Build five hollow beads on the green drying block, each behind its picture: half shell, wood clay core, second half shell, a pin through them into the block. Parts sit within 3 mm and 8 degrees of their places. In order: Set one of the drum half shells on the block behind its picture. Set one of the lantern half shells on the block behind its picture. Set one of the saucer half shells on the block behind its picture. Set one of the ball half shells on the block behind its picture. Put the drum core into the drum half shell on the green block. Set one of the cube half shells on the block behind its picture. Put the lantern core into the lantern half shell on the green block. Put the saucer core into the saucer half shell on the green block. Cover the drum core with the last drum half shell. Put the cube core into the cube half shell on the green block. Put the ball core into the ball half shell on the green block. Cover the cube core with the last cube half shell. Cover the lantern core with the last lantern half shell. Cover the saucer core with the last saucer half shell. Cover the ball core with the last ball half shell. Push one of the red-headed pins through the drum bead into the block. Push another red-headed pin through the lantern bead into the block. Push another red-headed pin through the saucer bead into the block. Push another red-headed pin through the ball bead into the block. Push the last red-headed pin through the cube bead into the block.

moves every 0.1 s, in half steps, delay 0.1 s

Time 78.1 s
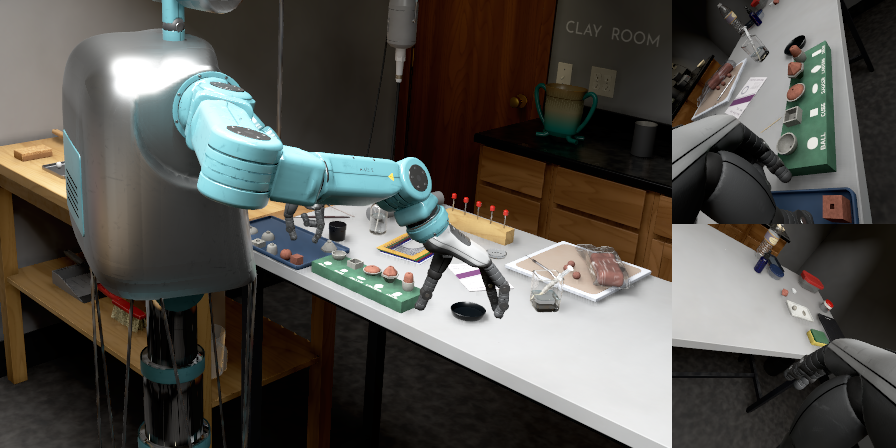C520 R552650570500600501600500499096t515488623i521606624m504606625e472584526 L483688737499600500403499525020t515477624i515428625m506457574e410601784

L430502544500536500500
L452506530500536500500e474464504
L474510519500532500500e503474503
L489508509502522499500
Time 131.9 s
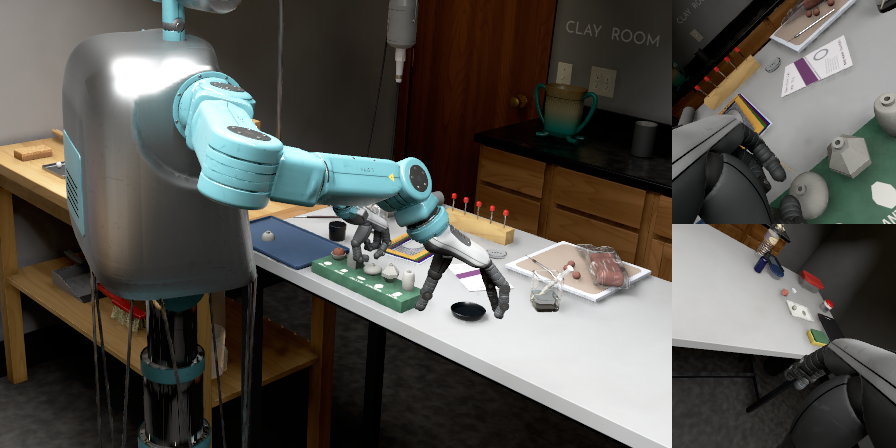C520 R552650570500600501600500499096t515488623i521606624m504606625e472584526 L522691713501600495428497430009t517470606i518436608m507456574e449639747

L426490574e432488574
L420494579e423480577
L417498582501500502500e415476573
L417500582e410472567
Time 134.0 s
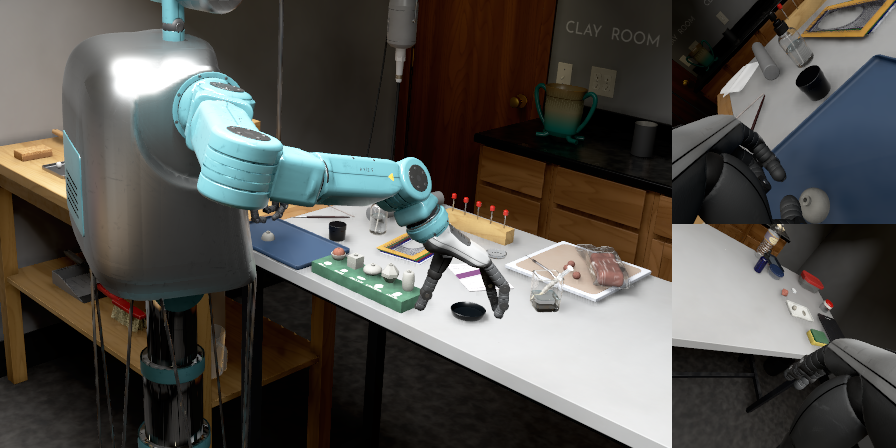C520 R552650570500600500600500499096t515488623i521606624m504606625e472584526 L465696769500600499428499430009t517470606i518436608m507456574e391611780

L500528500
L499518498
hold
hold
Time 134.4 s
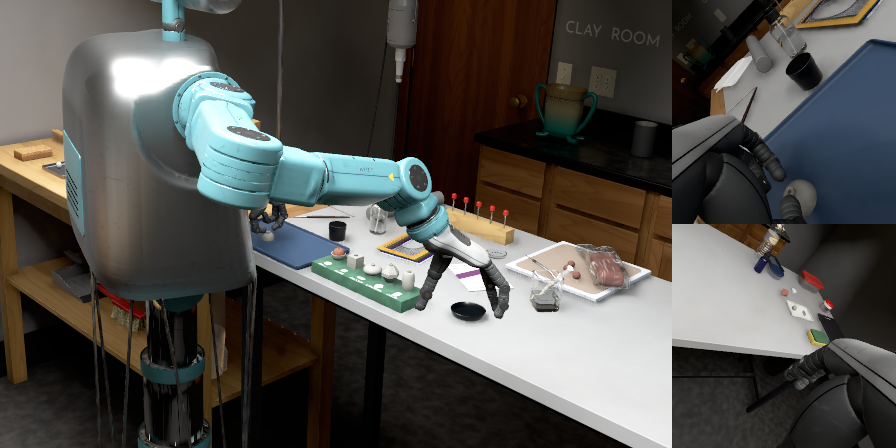C520 R552650570500600500600500499096t515488623i521606624m504606625e472584526 L465701769500600499428500430009t517470606i518436608m507456574e392613779

Lt500498500i500503500
Lt500495500i500505500
hold
Li501505500
Li501505500
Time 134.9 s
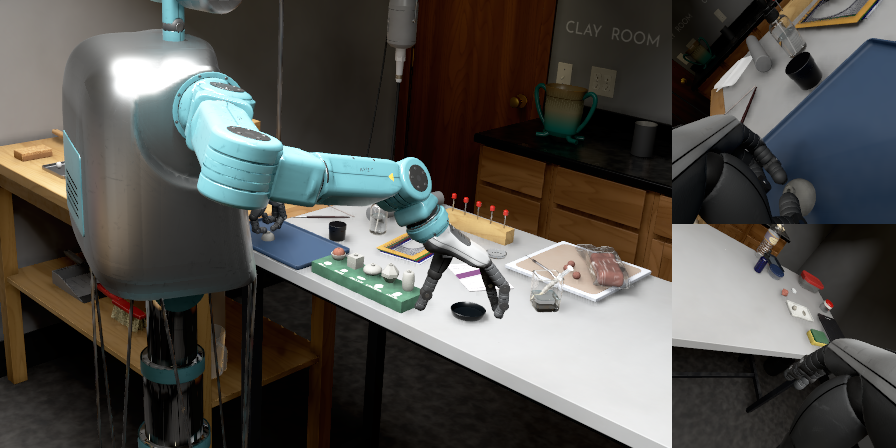C520 R552650570500600500600500499096t515488623i521606624m504606625e472584526 L465701769500600499428500430003t518466606i518440608m507456574e392613779

Lt500499500i501505500
Lt500498500i500505500
Lt500497500i500505500
Lt500501499i500501499
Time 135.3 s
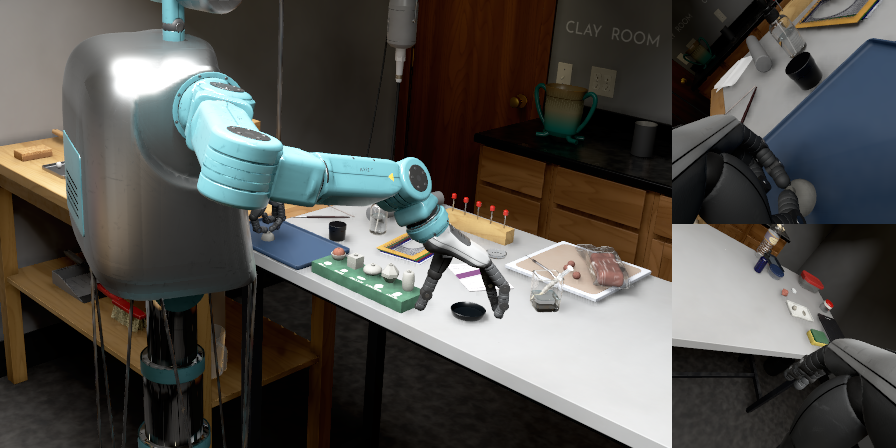C520 R552650570500600500600500499096t515488623i521606624m504606625e472584526 L465701769500600499428500430000t517465607i519446608m507456574e392613779

Lt500500499i500501498m500500498
Lm500500497
L500496500t500497499i500502499
L502488499m500500497
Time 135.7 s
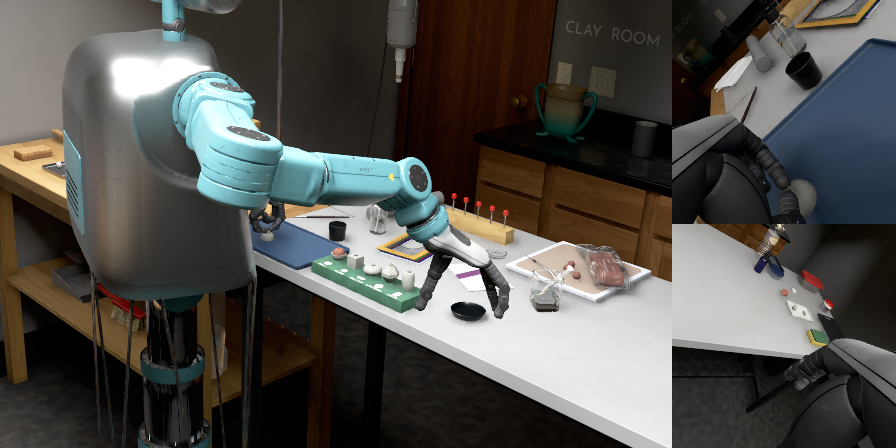C520 R552650570500600500600500499096t515488623i521606624m504606625e472584526 L465701769500600499428500430000t517465606i519446607m507456572e392613779

L505470496
L511454491
L529444472e518492506
L552442450
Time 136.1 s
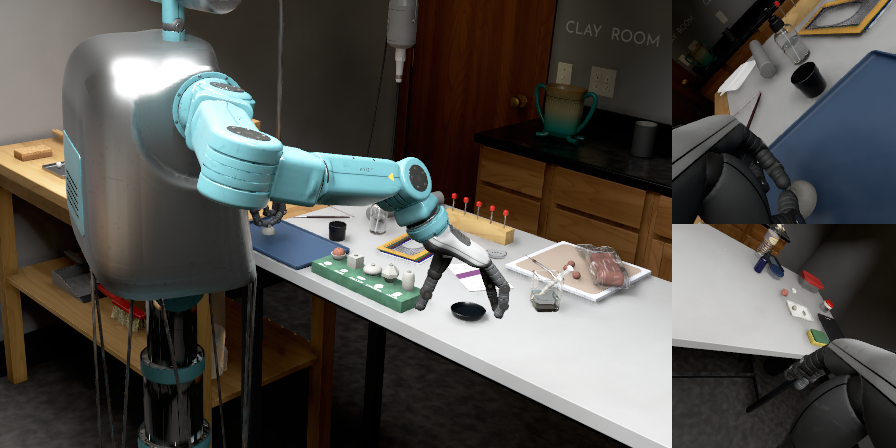C520 R552650570500600500600500499096t515488623i521606624m504606625e472584526 L467694767500600500428500430000t517465606i519446608m507456569e392611780

L570456432
L578474422
L581488420
L584496420e601566464
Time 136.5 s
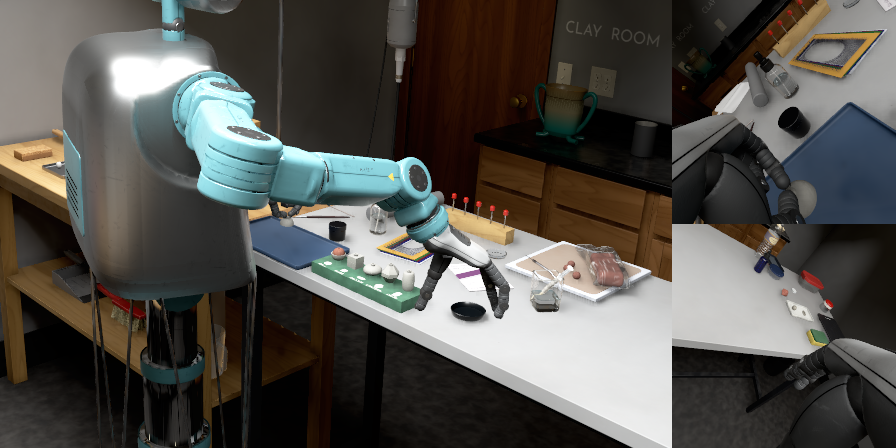C520 R552650570500600500600500499096t515488623i521606624m504606625e472584526 L481686753500600499428500430000t517465606i519446608m507456569e408622777

L584500420e604558455
L583502418e600550448
L575502425500500500500e589540444
L564504437e575528449
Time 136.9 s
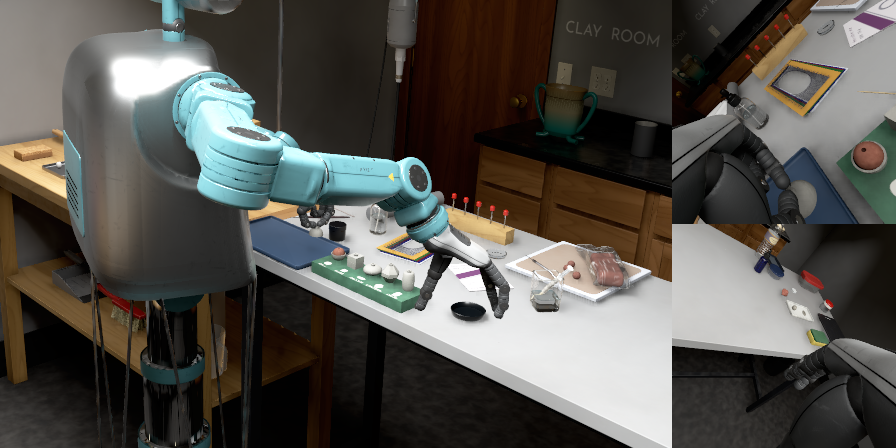C520 R552650570500600500600500499096t515488623i521606624m504606625e472584526 L499686736500600500428499430000t517465606i519446608m507456569e428633767

L546506455
L528508471
L514506488
hold
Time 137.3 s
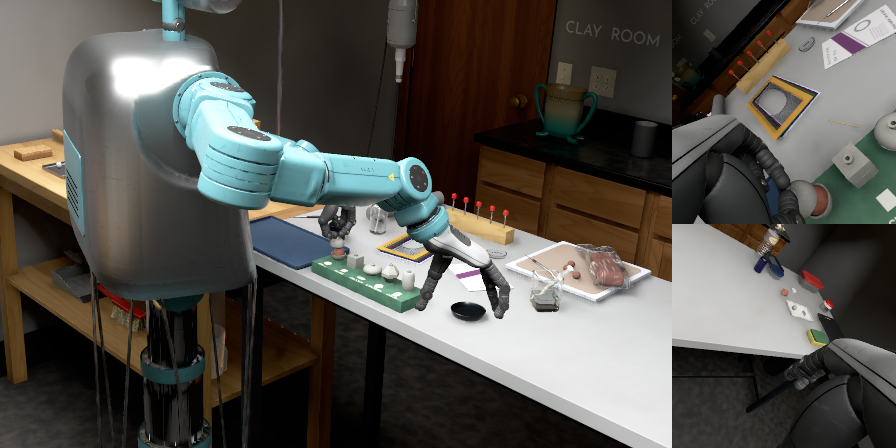C520 R552650570500600500600500499096t515488623i521606624m504606625e472584526 L508687728499600500428499430000t517465606i519446608m507456569e436636760

hold
hold
L498508501497500500500
L500516503
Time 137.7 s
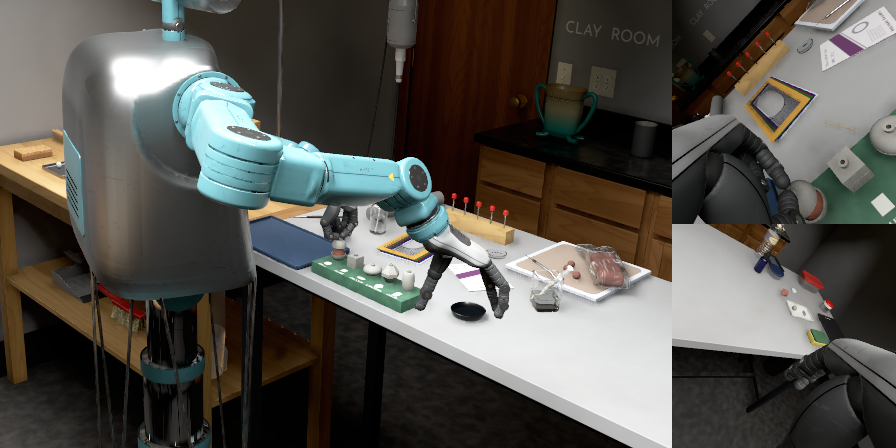C520 R552650570500600500600500499096t515488623i521606624m504606625e472584526 L508688728500600499428499430000t517465606i519446608m507456569e436636761

L500518503497500500500
L500514500497500500500
L500512500497500500500
L500510500497500500500t500498499
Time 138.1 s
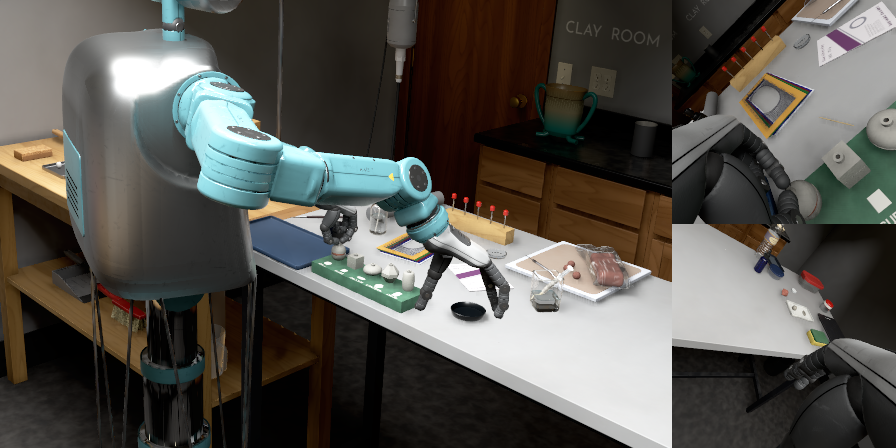C520 R552650570500600500600500499096t515488623i521606624m504606625e472584526 L508691728500600497428498431000t517465606i519446608m507456569e435637760

L498506501497500500500t500499500i500501500
Lt500501500i500499500
L500500500t500502500i500498500
Lt500503500i500497500
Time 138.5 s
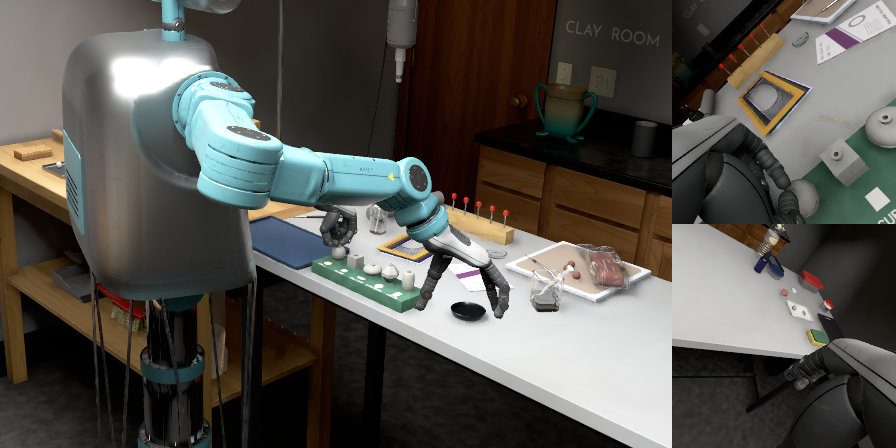C520 R552650570500600500600500499096t515488623i521606624m504606625e472584526 L508692728500600496428497431000t517466606i519445608m507456569e434637761

Lt500506501i499492500m500500502
Li499492500
Lt500502500m500500504
hold
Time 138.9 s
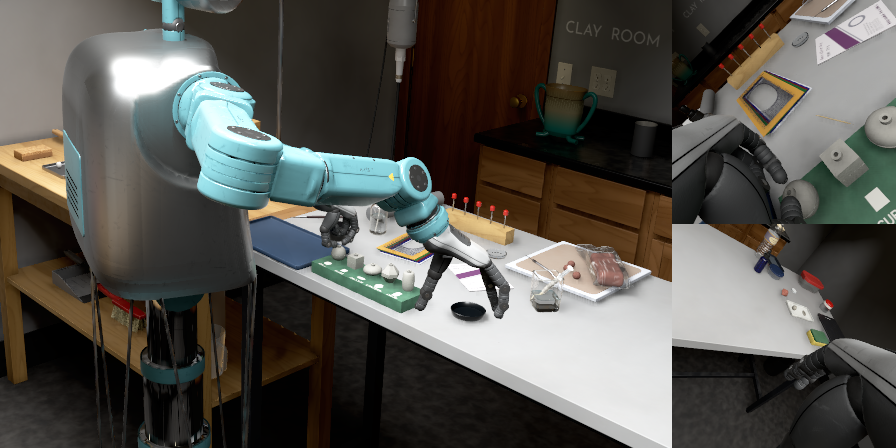C520 R552650570500600500600500499096t515488623i521606624m504606625e472584526 L508692728500600496428497431009t517471607i518437608m507456572e434637761

hold
hold
Lm499500501
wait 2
L500488500
L500476500
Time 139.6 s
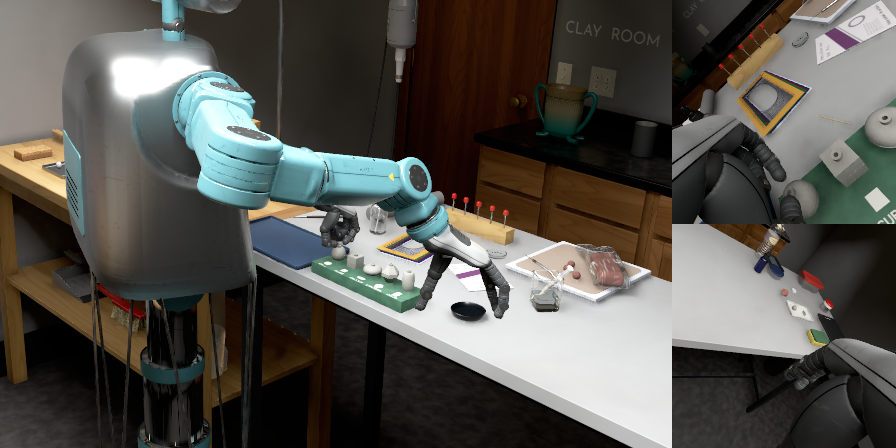C520 R552650570500600500600500499096t515488623i521606624m504606625e472584526 L508691728500600496428497431009t517470607i518436608m506456574e434637761

L500470500
L500474500
L500484500
L500494500
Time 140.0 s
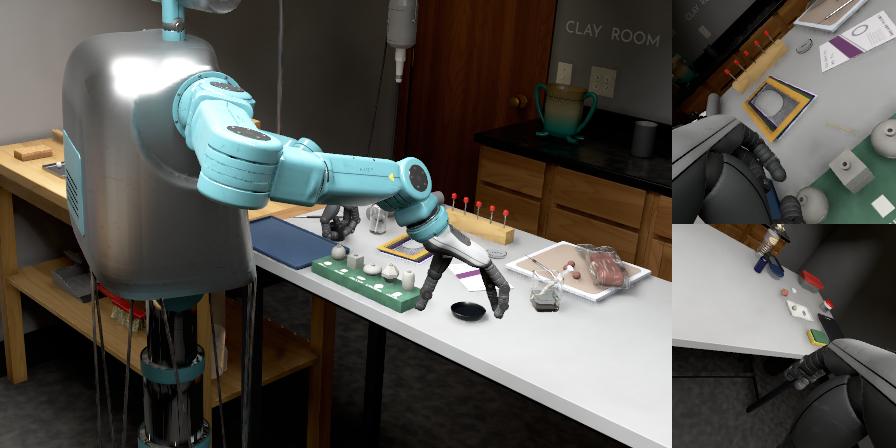C520 R552650570500600500600500499096t515488623i521606624m504606625e472584526 L508686728500600496428497431009t517470607i518436608m506456574e435636762

hold
hold
B501502497
B502506488
B505511474
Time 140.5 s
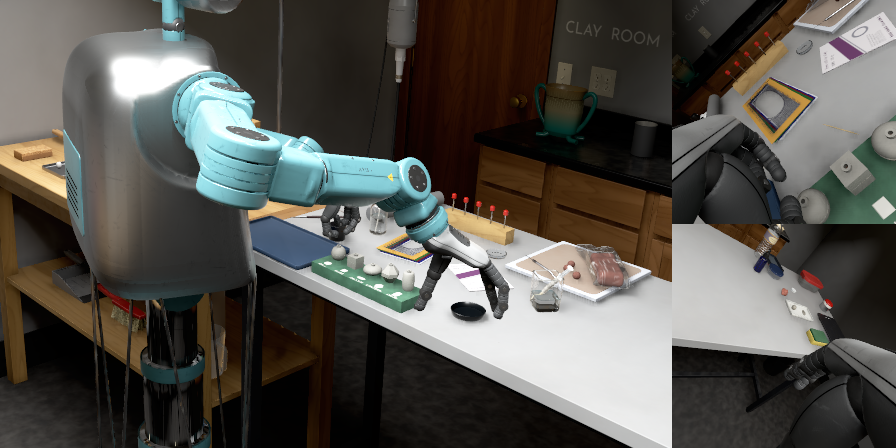C520 R551650569500600501600500497096t515488623i521606624m504606625e470584526 L509686727500600496427497432009t517470607i518436608m506456574e436636763

B508517461
B510523449
B512528440
B514530433
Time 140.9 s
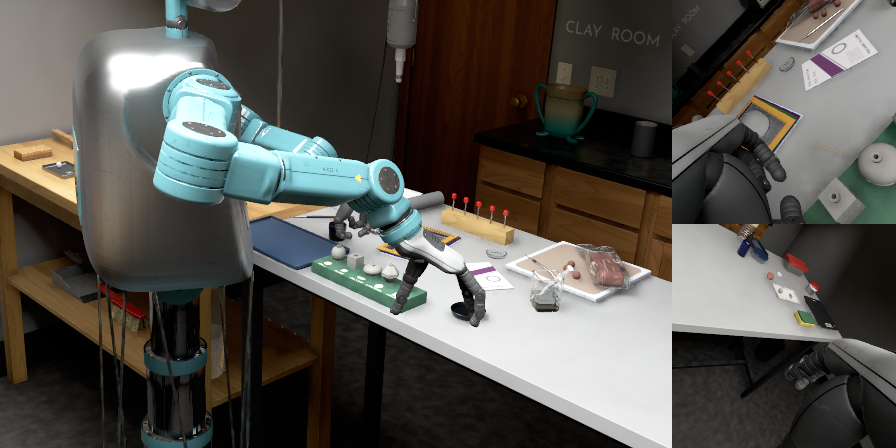C520 R537650562500600501598500483096t515488623i521606624m504606625e451584531 L519686725499600496418497443009t517470607i518436608m506456574e453636770

B515532428
B516533425
B516533425
B515532429
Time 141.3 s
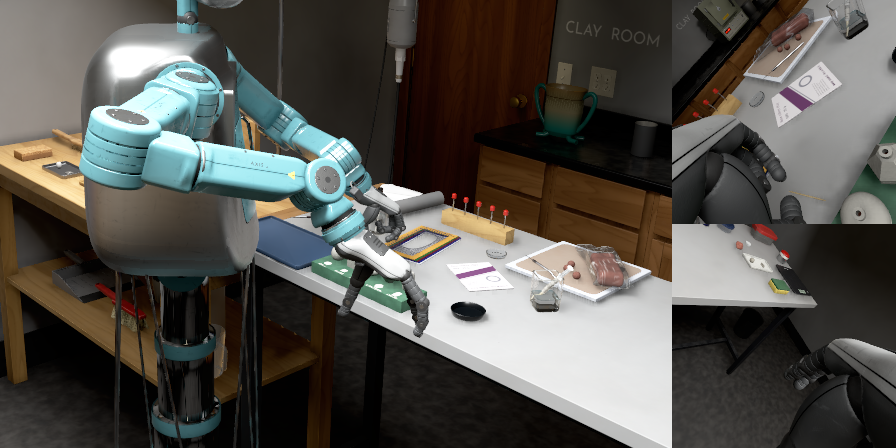C520 R516650556500600501592500461096t515488623i521606624m504606625e425584545 L534686719498600496407497463009t517470607i518436608m506456574e479636777

B513529434
B512525442
B510521452
B507516464
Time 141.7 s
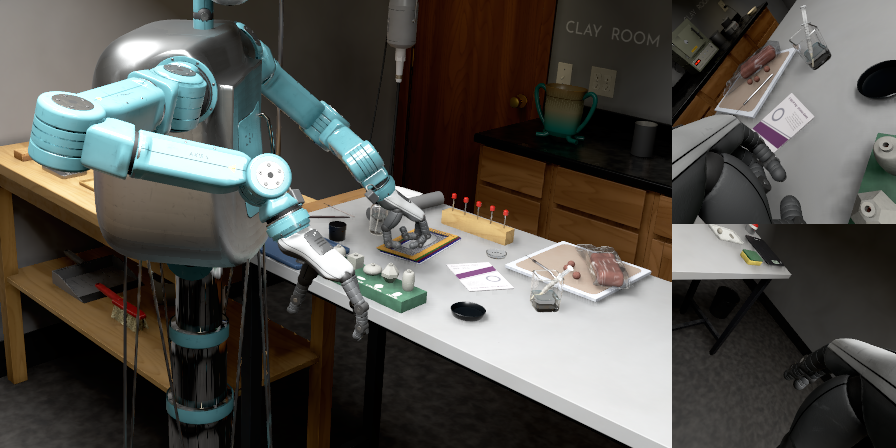C520 R498650554500600501584500445096t515488623i521606624m504606625e406584559 L545686711497600497402497480009t517470607i518436608m506456574e501636778

B504510477
B502505490
hold
hold
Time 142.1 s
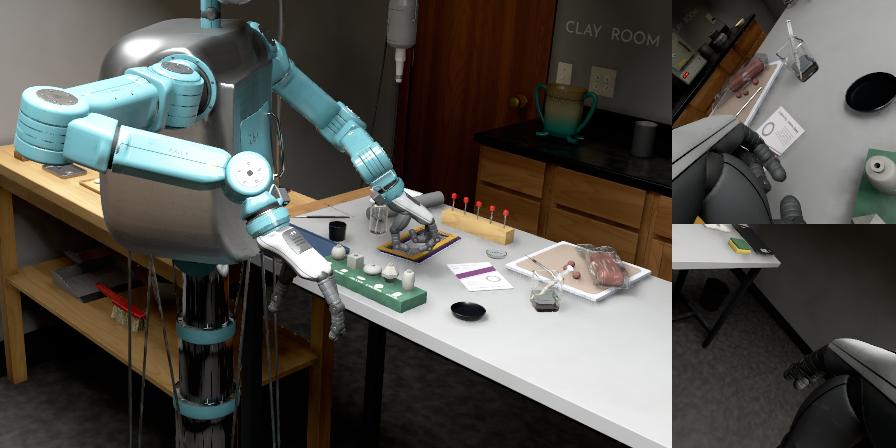C520 R493650554500600501581500442096t515488623i521606624m504606625e402584564 L547686709497600497401497484009t517470607i518436608m506456574e507636778

hold
hold
hold
L500488500
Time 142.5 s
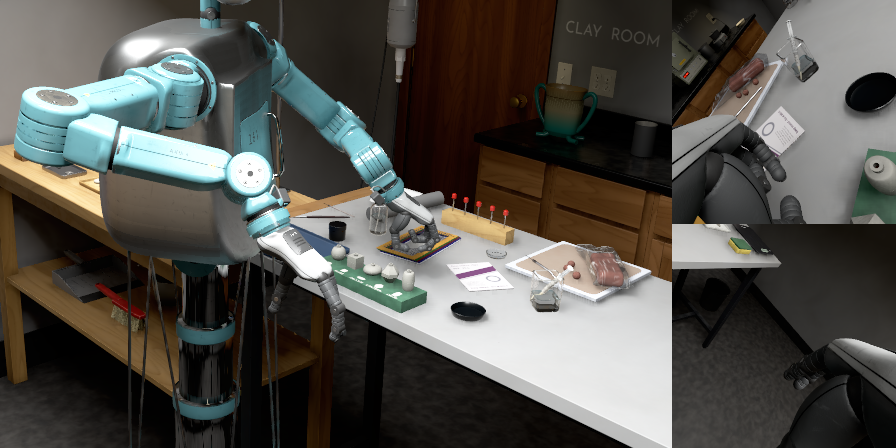C520 R493650554500600501581500442096t515488623i521606624m504606625e402584563 L547686709497600497401497484009t517470607i518436608m506456574e507636778

L500474500
L500468500
L500472500
L500484500
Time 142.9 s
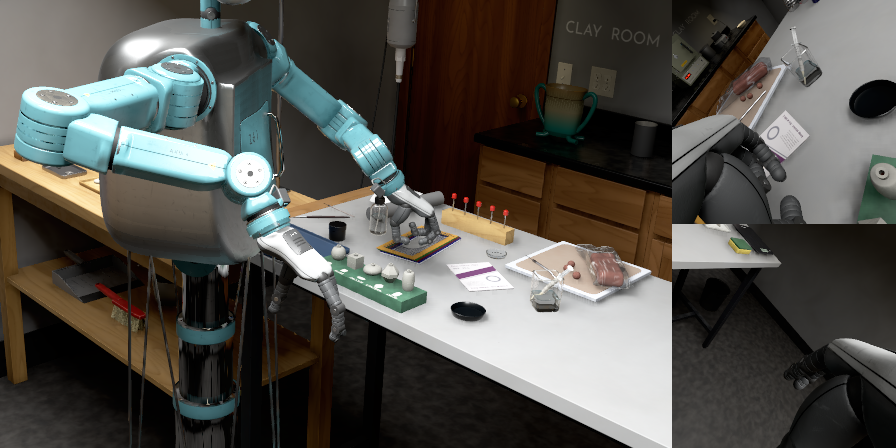C520 R493650554500600501581500442096t515488623i521606624m504606625e402584563 L547680709498600497401497484009t517470607i518436608m506456574e508634778

hold
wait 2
Lt501503504i499496506
Lt501514514i497483515
Lt500527518i497468516
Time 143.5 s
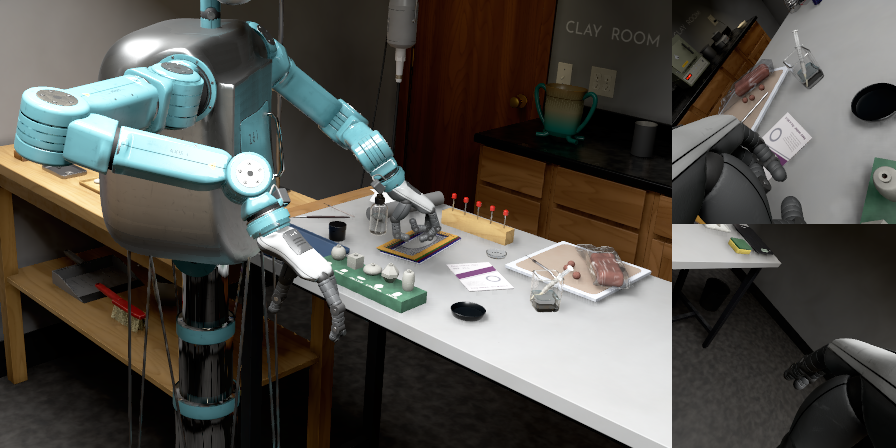C520 R493650554500600501581500442096t515488623i521606624m504606625e402584563 L547680709497600497401497484016t518474612i516430616m506456574e508634779

Lt500536512i499465508
Lt499529504
Lt498516498i501489498
Lt497506498
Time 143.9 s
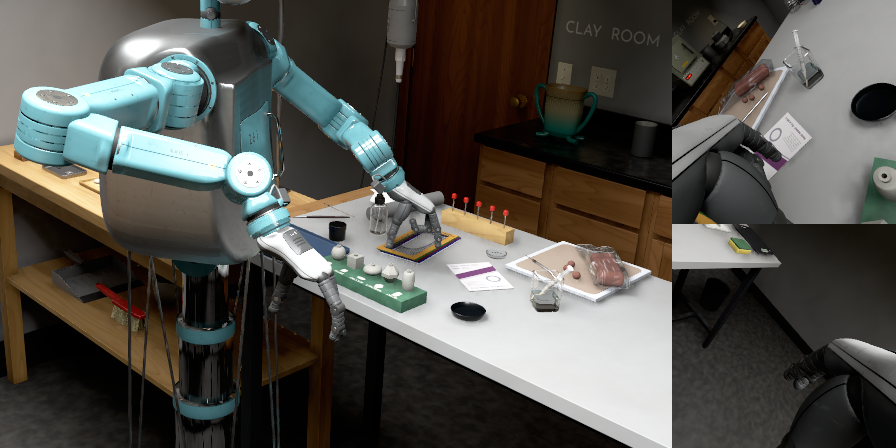C520 R493650554500600501581500442096t515488623i521606624m504606625e402584563 L547680709497600497401497484069t517510624i515396624m506456574e508634778

Lt498502499
hold
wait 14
L508496509500498500500t500496501i500504501
L517492523500494500500t500488502i500514502
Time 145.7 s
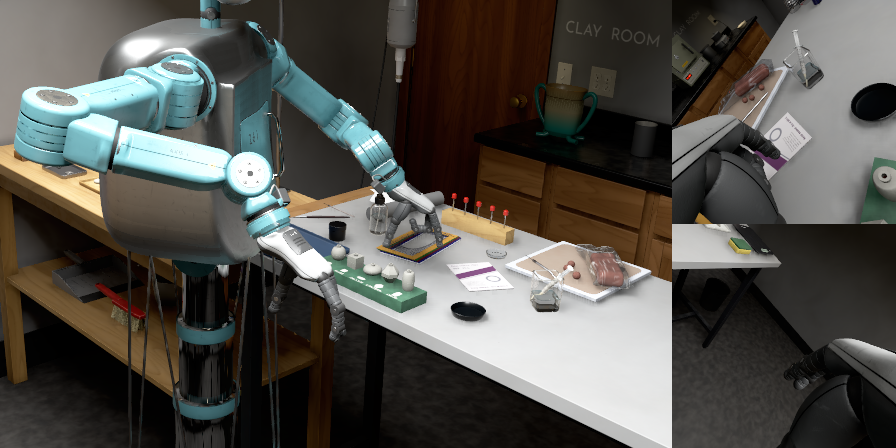C520 R493650554500600501581500442096t515488623i521606624m504606625e402584563 L547680709497600497401497484072t515512623i515394623m506456574e508634779

L533492548500488500500t500483502i500518502
L549494569502484499500t500486501i500515501
L557498585502482499500t500489500i500512500e495472546
L564500593502482499500t500490500i500512500
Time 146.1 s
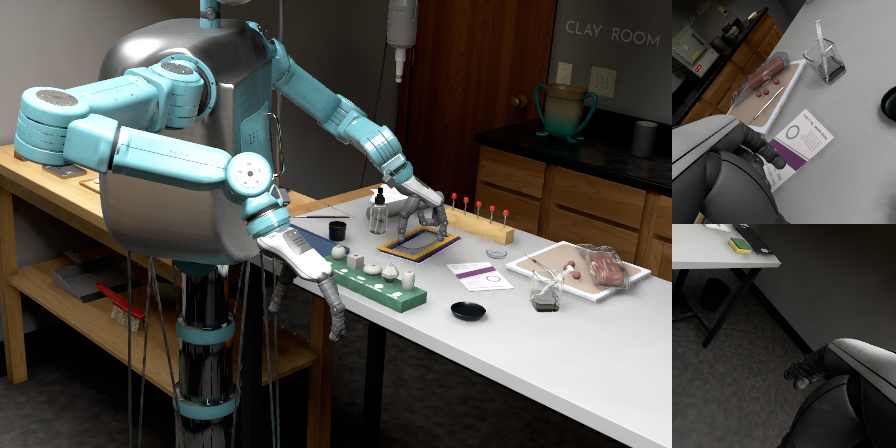C520 R493650554500600501581500442096t515488623i521606624m504606625e402584564 L555678720498600497403497475046t515496625i516413626m506456574e507630786

L567500596500482500500t500489500i500512500
L567498593500482500500t500490500i500512500
L564500593502482499500t500491500i500512500
L564500593502482499500t500491500i500505500
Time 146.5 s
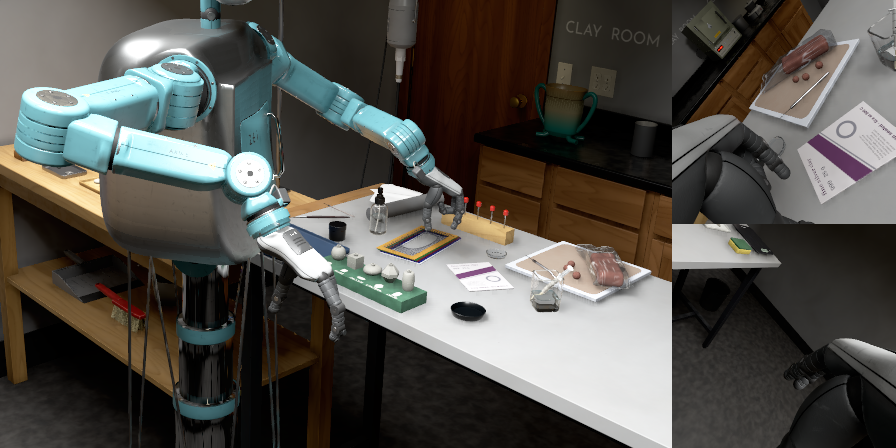C520 R493650554500600501581500442096t515488623i521606624m504606625e402584564 L569678740498600497407497463027t515484625i516427626m506456574e505625794

L565500594503482500500t500490500i500506500e502476517
L565500594502482499500t500498499i500504499e506476510
L565500591502482499500t500499499i500506499m500500498
L564500593502482499500t500497500i499501500m501500500
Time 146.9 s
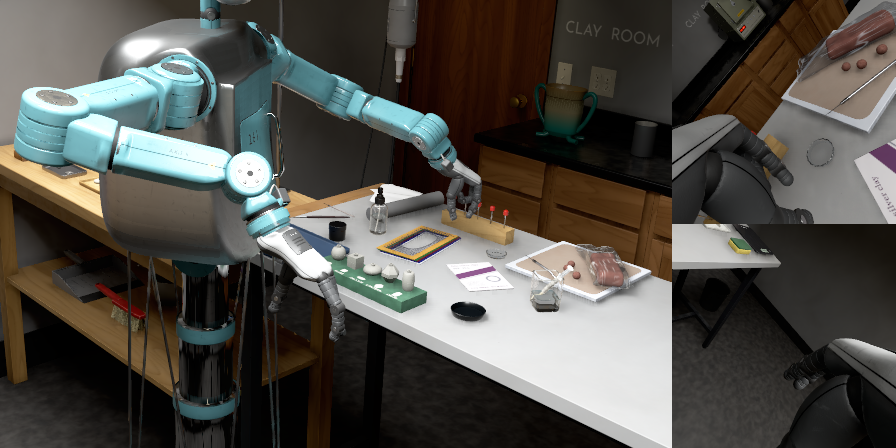C520 R493650554500600501581500442096t515488623i521606624m504606625e402584563 L582678759499600498413498451015t515476624i516435625m506456574e506621796

L564500593502482499500t500495500i500502500m500500499
L565500591502482499500m500500498
L559500581502484499500t500499500i500499500m500500501
L550500570503484497500t500499500
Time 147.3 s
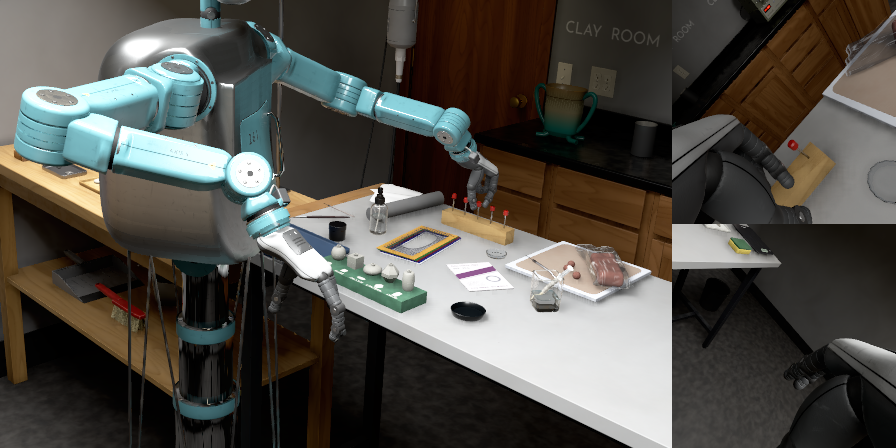C520 R493650554500600501581500442096t515488623i521606624m504606625e402584563 L596678779499600498420498440011t515472624i516437625m506456572e510619792

L536500551503482497500
L522500531502482499500
L512500514
L505498503502496499500
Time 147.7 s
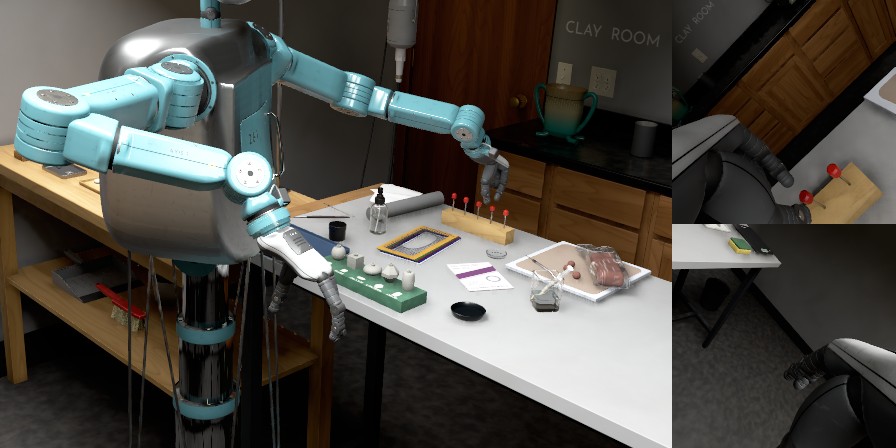C520 R493650554500600501581500442096t515488623i521606624m504606625e402584563 L603678788499600499428499431011t515471624i515434625m506456574e514618787

L500500500
hold
hold
hold
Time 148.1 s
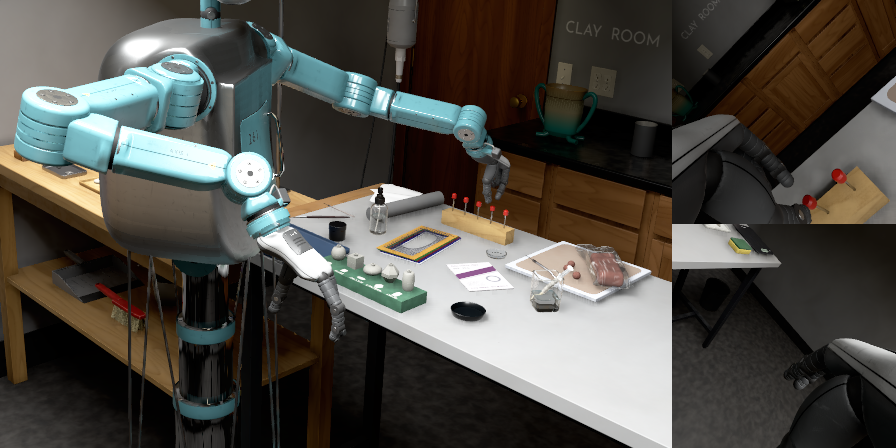C520 R493650554500600501581500442096t515488623i521606624m504606625e402584563 L603678789500600500428500430011t515471624i515434625m506456574e514618787

L502514499
L503526500
L503530500
L500524500
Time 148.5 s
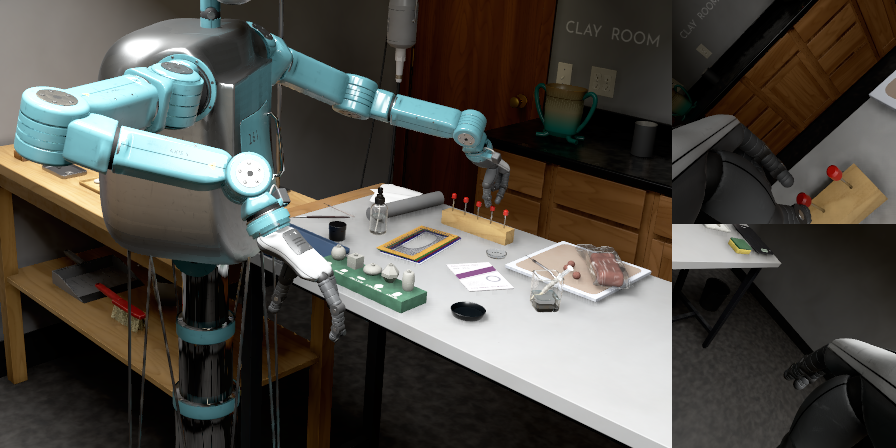C520 R493650554500600501581500442096t515488623i521606624m504606625e402584563 L603682789500600500428500430011t515471624i515434625m506456574e514619785

L500514500
hold
hold
Lt500497500i500502500
Lt500495500i500505500
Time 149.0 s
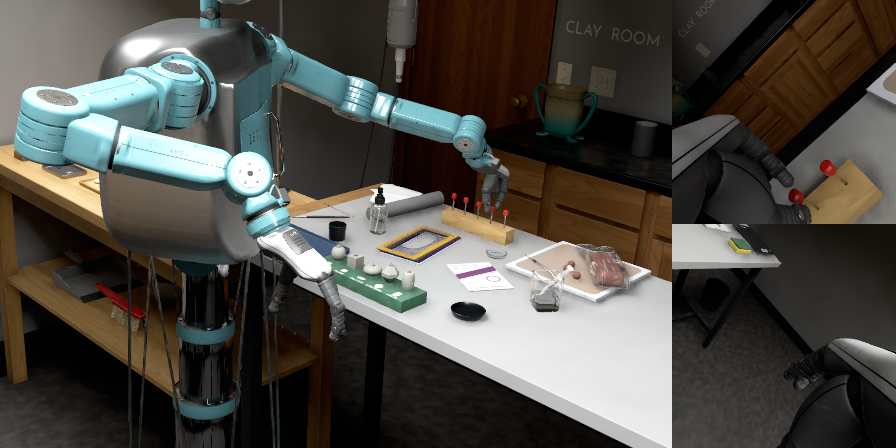C520 R493650554500600501581500442096t515488623i521606624m504606625e402584563 L603684789500600500428500430011t515471624i515435625m506456574e515620784

Lt500495500
Lt500495500i500505500
Lt500496500i501505500
Lt500496500i501505500
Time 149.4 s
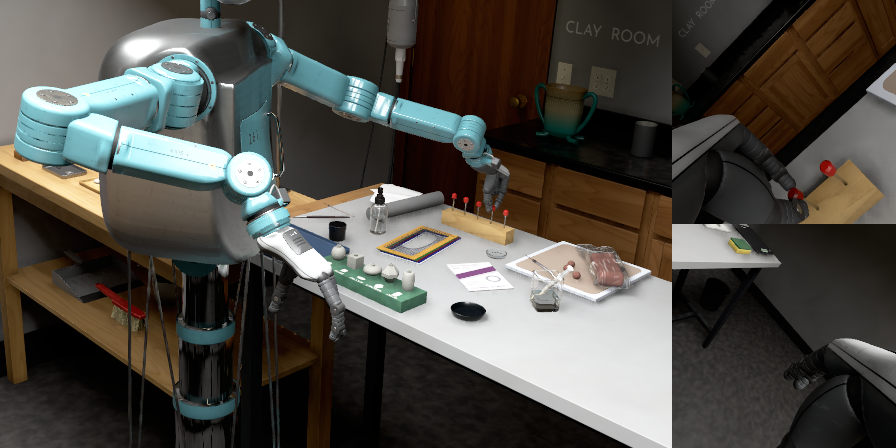C520 R493650554500600501581500442096t515488623i521606624m504606625e402584563 L603684789500600500428500430002t515466625i516440626m506456574e515620784

Lt500499500i500502500
Lt500498499i500502499m500500499
Lm500500498
L500498500
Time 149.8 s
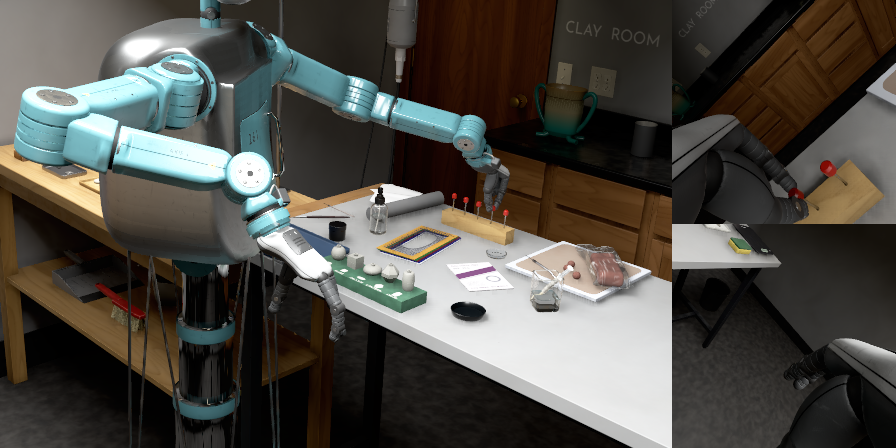C520 R493650554500600501581500442096t515488623i521606624m504606625e402584563 L603684789500600500428500430002t515465625i516441626m506456574e515620784

L500494500m500500498
L500488500
L500484500
L500478500
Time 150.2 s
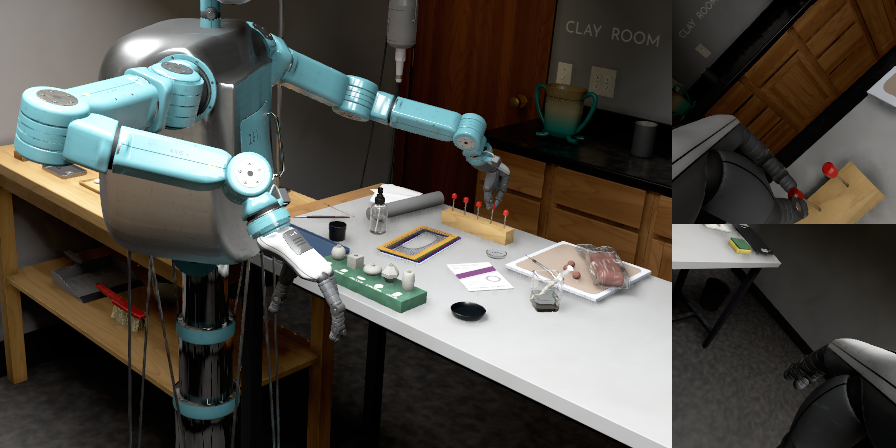C520 R493650554500600501581500442096t515488623i521606624m504606625e402584563 L603682789500600500428500430002t515465624i516441625m507456572e514619785

L500474500
L500472500
L500470500
L499466498e500482516
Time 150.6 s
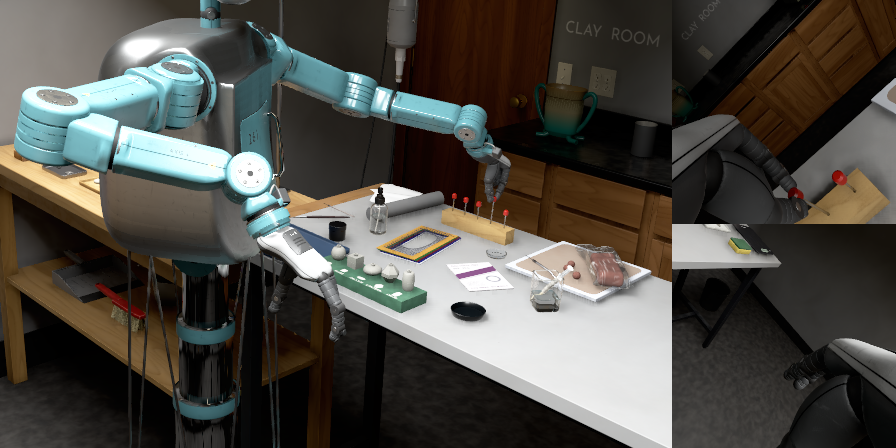C520 R493650554500600501581500442096t515488623i521606624m504606625e402584563 L603676789500600500428500430002t515465624i516441625m507456572e514618787

L495462491
L484452469
L469446445
L453456421
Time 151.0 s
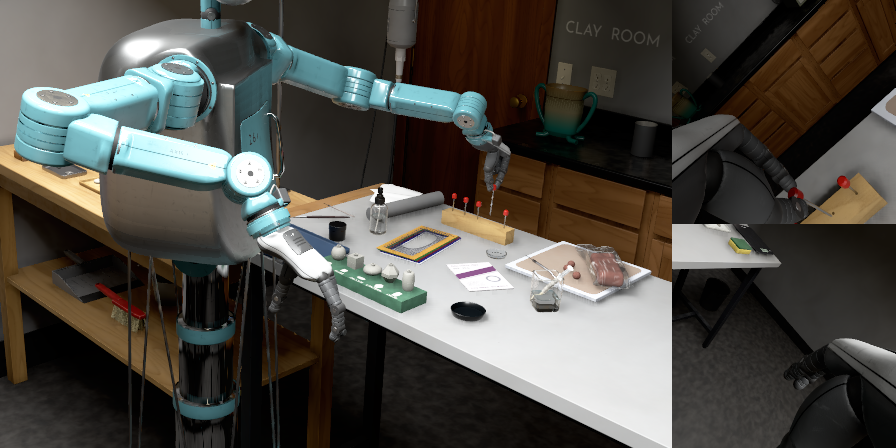C520 R494650554500600501581500442096t515488623i521606624m504606625e402584564 L600667782500600500428500430002t515465624i516441625m507456572e513615791

L446474407
L443490396
L441498395e506514482
L441502395e509514474
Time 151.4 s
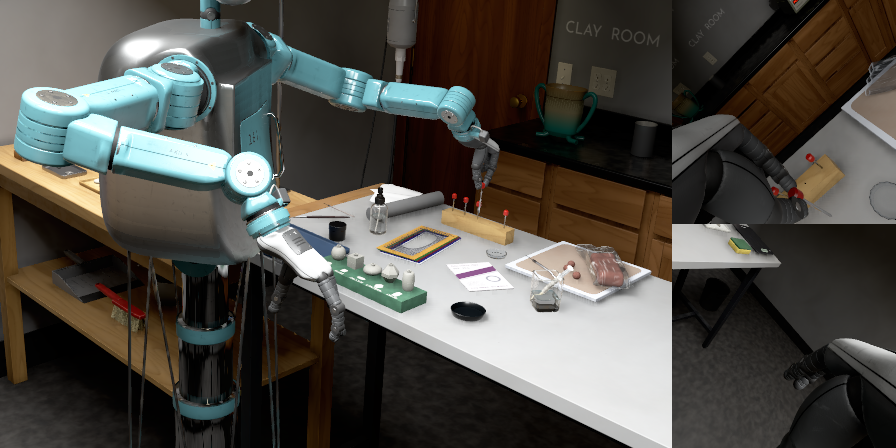C520 R493650554500600501581500442096t515488623i521606624m504606625e402584563 L588663762501600500428500430002t515465624i516441625m507456572e512617791

L443500396
L441502395
L440502396
L440502396
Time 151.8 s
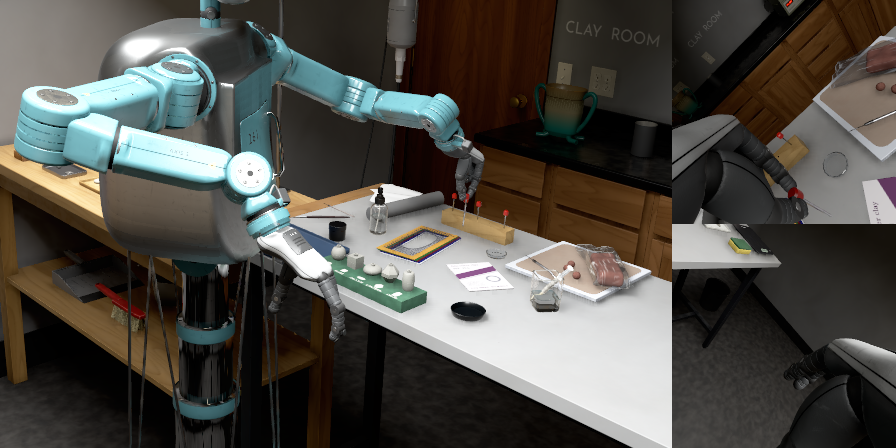C520 R493650554500600501581500442096t515488623i521606624m504606625e402584563 L576663741501600500428500430002t515465624i516441625m507456572e515622782

L441502398e517520437
L443500396e523506435
L444500395e537470436
L444500395e546444434
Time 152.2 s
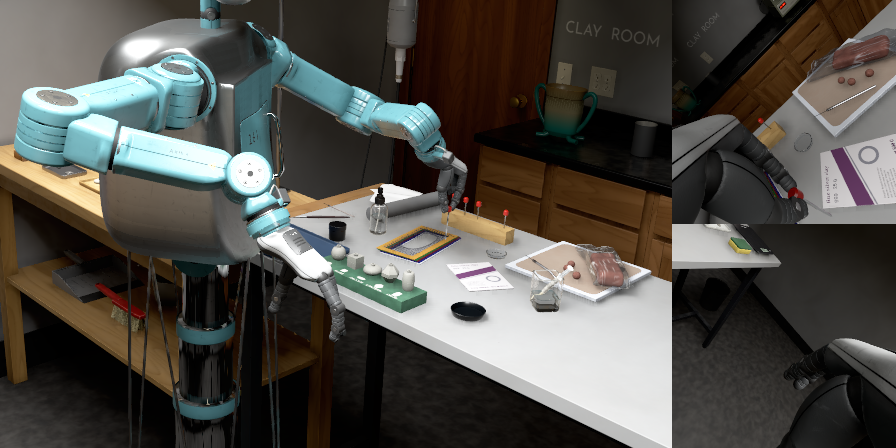C520 R493650554500600501581500442096t515488623i521606624m504606625e402584563 L564663719500600500428500430002t515465624i516441625m507456572e520622769

L442500399500500503500e542438427
L441500401500500503500e532450414
L444500401e521460408
L447506408e510474410
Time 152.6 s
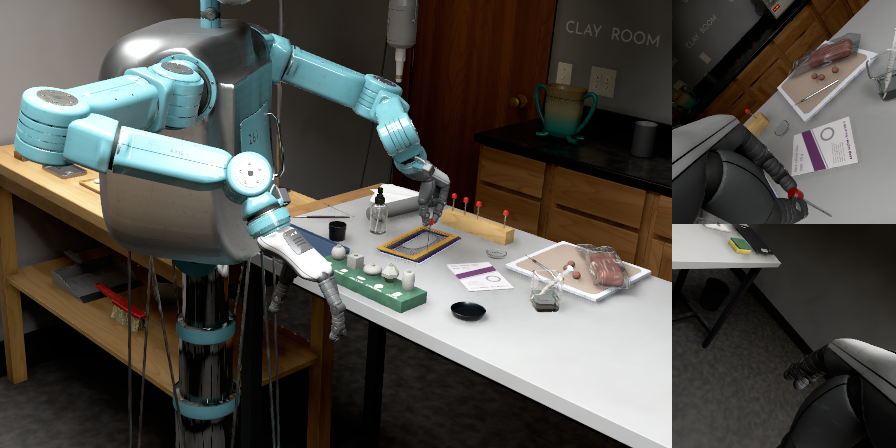C520 R493650554500600501581500442096t515488623i521606624m504606625e402584563 L552663698500600500428500430002t515465624i516441625m507456572e527611752

L454508419e499486419
L467512444e497488442
L481512466e498486464
L493510485e500492484
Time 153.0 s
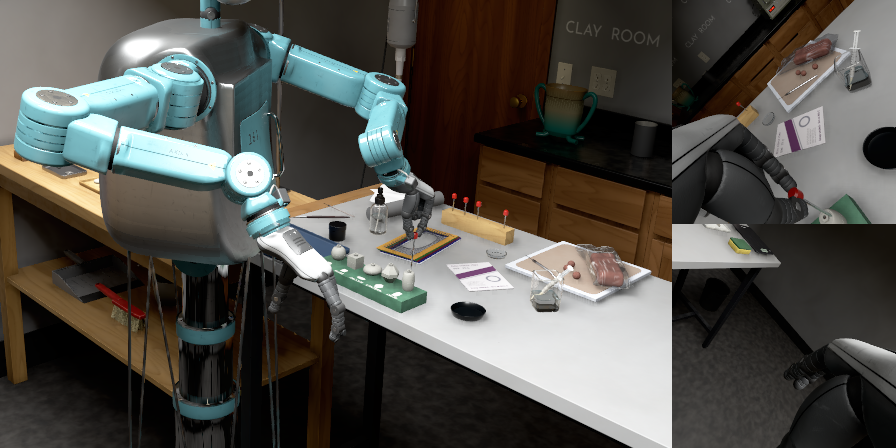C520 R493650554500600501581500442096t515488623i521606624m504606625e402584563 L544666685500600500428500430002t515465624i516441625m507456572e527608739

hold
hold
hold
L499498511500500497500
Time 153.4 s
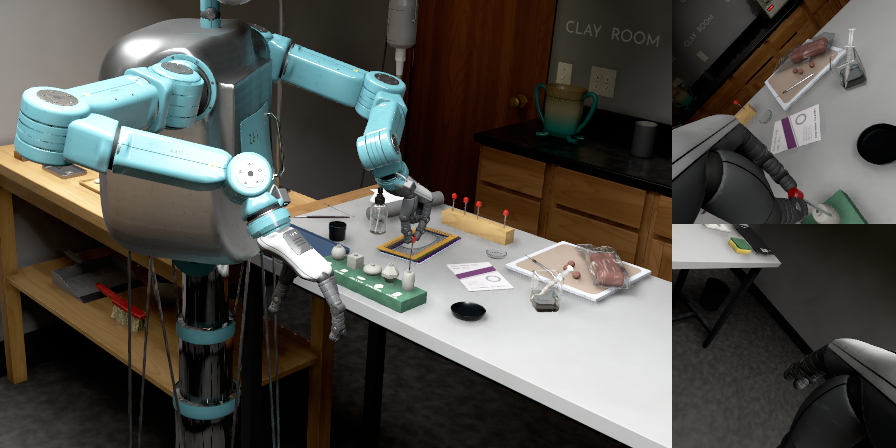C520 R493650554500600501581500442096t515488623i521606624m504606625e402584563 L544666685500600500428500430002t515465624i516441625m507456572e527608738

L498498523e507488520
L498500528499500496500e508482525
L498502525499500496500e507482520
L499504517500500497500e505486512
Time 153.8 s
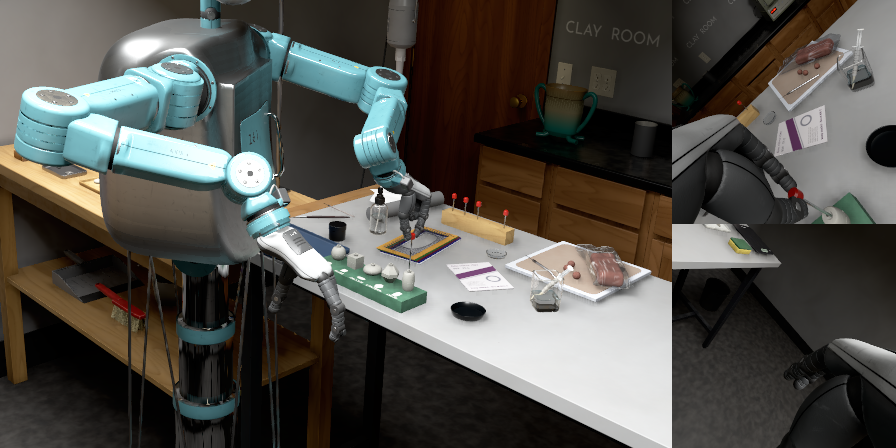C520 R493650554500600501581500442096t515488623i521606624m504606625e402584563 L544666690503600500428502430002t515465624i516441625m507456572e528605743

L500506506e503488500
L502506499e502490496
L502508499e502490496
L500508500
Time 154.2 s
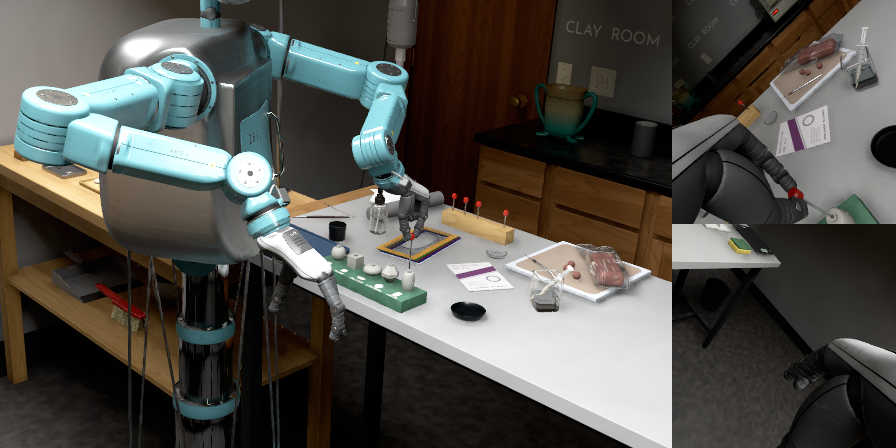C520 R493650554500600501581500442096t515488623i521606624m504606625e402584563 L544668690503600500428502430002t515465624i516441625m507456572e528603742

L500506500
hold
hold
hold
L500508500
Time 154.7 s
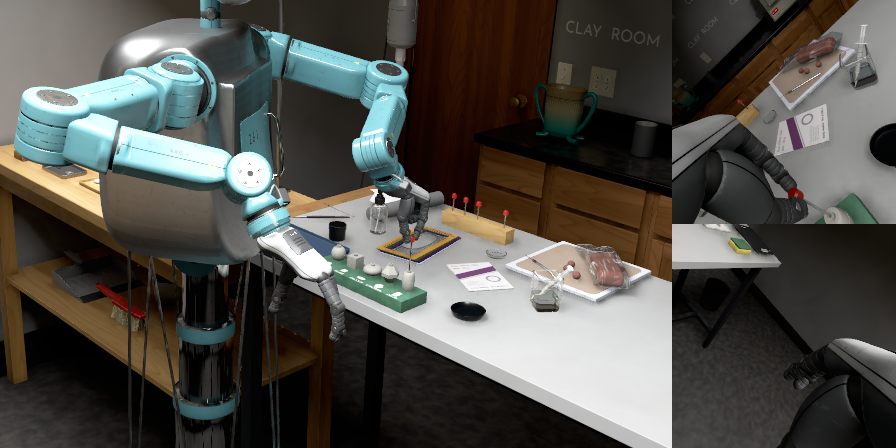C520 R493650554500600501581500442096t515488623i521606624m504606625e402584563 L544668690503600500428502430002t515465624i516441625m507456572e528603742

L500516500
L499522498
L499520498
L500520500
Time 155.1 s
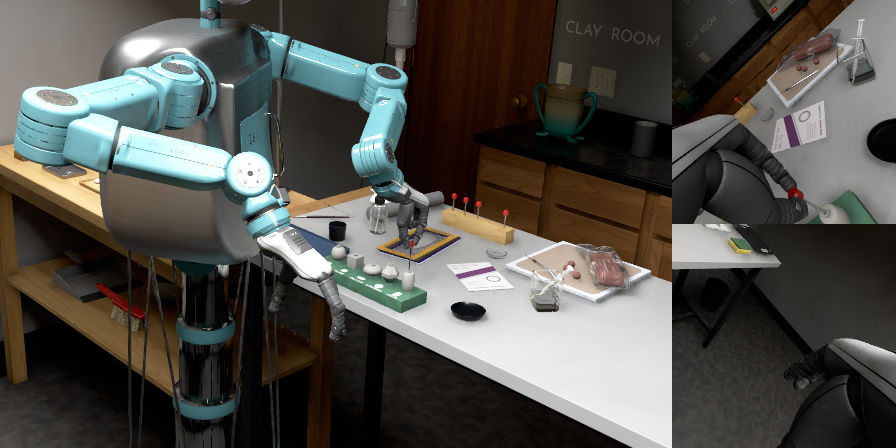C520 R493650554500600501581500442096t515488623i521606624m504606625e402584563 L544672690503600500428502430002t515465624i516441625m507456572e528605742

L501520502
L500522500
L500522500
L500522500
